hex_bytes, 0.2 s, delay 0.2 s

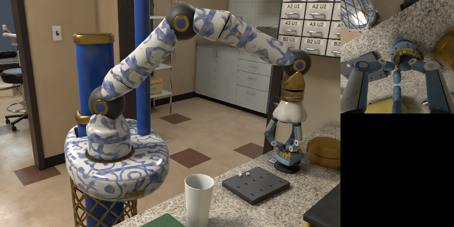R 346 391 836, 2 100 -1, 96 -2 -27, 13, tips 0 -14 133, 13 8 133, -12 7 132. Base. Camera 463, 0 32 95, 100 -1 0

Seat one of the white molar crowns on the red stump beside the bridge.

7447217EF83F80554BE5B800800800800800800800800800800800800
